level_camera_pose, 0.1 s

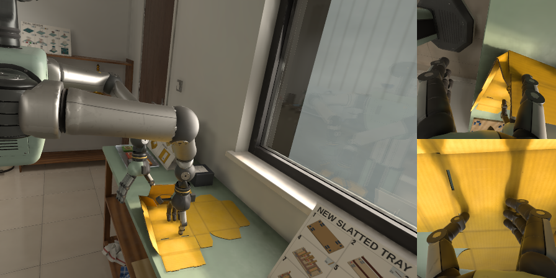R -24 649 859, 0 100 1, -41 -1 91, 63, tips 0 -42 145, 23 42 147, 0 39 147, -23 41 146. L -205 584 931, 7 98 -16, 80 4 60, 126, tips 0 77 144, 23 -74 146, 0 -74 147, -23 -74 147. Base. Camera 669, 5 31 95, 99 -15 0
R494662465500600501459499591063t500500500i500500500m500500500r500500500 L449646483507598484580504560126t500500500i500500500m500500500r500500500 B500500500

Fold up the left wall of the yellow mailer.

R493667464501600500458500591074t500496501i500507501m500506500 L450651480507598483580504560126t500498501i500500501m500501500
